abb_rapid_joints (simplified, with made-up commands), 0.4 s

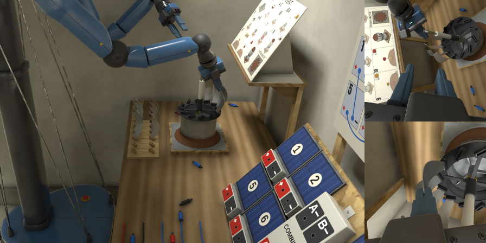R joints -13 36 65 7 -74 91, 717 -40 279, 41 21 -89, -88 -15 -44, 0. L joints 12 14 119 47 -98 -122, 567 158 448, 52 -63 -59, -48 36 -80, 38. Torso joints 804. Base. Camera 451 -1423 893, 8 87 -49, 100 -6 4
T_ROB_R: MoveAbsJ [-13.3,35.6,65.1,6.7,-74.0,91.5], v10, fine, tool0;
T_ROB_R: g_MoveTo 0.1;
T_ROB_L: MoveAbsJ [12.4,14.5,119.5,46.8,-98.1,-122.4], v10, fine, tool0;
T_ROB_L: g_MoveTo 37.6;
Set_torso [803.7];
Set_base [0.0,0.0,0.0];

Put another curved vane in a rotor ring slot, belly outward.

T_ROB_R: MoveAbsJ [-13.3,35.7,65.0,6.7,-74.0,91.4], v10, fine, tool0;
T_ROB_R: g_MoveTo 15.1;
Set_base [-0.1,0.0,0.0];
